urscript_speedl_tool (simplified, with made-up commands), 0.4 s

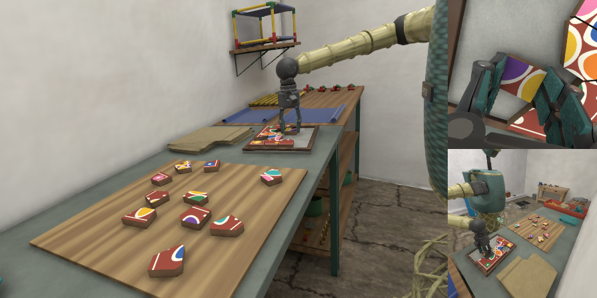R 233 303 1095, 0 100 1, -96 0 28, 47. Base. Camera 344, -4 31 95, 99 13 0

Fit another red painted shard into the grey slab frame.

speedl(in_tool([-0.001, 0.000, 0.001, 0.00, 0.00, 0.00]), a=5)
rq_move(113)
set_base([0.000, 0.000, 0.000])
